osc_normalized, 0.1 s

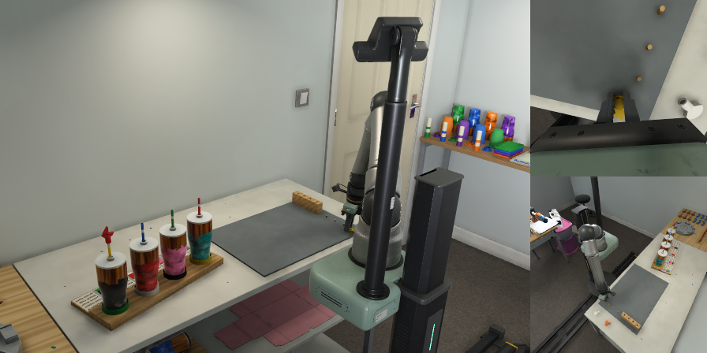R 400 -313 24, 12 4 -99, 33 -94 0, 15. Base. Camera -760 1164 986, 69 -61 -38, -66 -76 2

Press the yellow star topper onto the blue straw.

[0.000, 0.000, 0.000, 0.000, 0.000, 0.000, 1.00, 0.000, 0.000, 0.000]
